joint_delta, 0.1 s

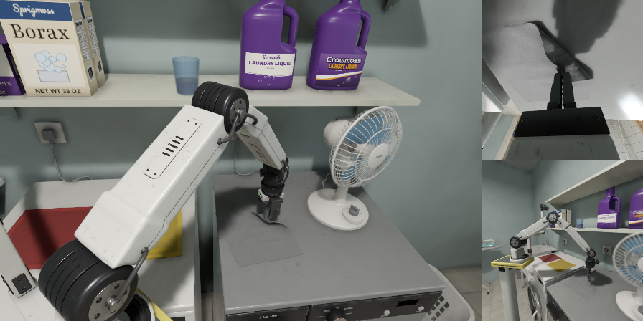R joints -2 53 85 1 43 -54, 629 22 52, -2 1 -100, 83 -56 -2, 2. Camera 40 -282 643, 70 50 -52, 60 -80 5

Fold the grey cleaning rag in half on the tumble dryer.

R475443615502444523499
